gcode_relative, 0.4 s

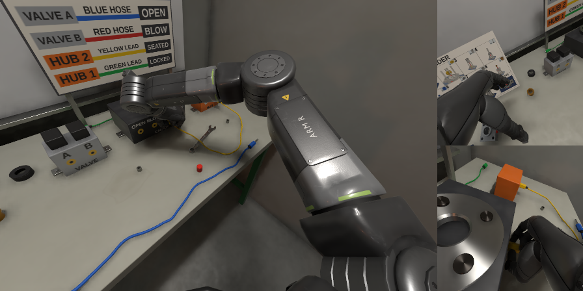R 658 -201 30, 31 3 -95, 11 -99 0, 1, tips 13 36 104, 18 59 108, 7 45 62, -10 43 56, -22 42 51. L 412 301 241, 5 -30 -95, -99 -17 0, 96, tips 15 12 123, 21 -106 124, 4 -106 125, -13 -107 122, -28 -104 102. Base. Head -33 36. Camera 155 -47 434, 56 -44 -70, -54 -84 10

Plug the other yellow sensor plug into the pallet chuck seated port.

T1 G91 G1 X-0.9 Y-1.0 Z-0.6 A0.0 B0.0 C0.0 S2.3
T1 M100 (thumb) -7.4 -15.6 7.8
T1 M100 (index) -4.2 20.8 11.9
T2 G91 G1 X0.6 Y0.3 Z-0.3
M100 (base) 0.1 0.0 0.0
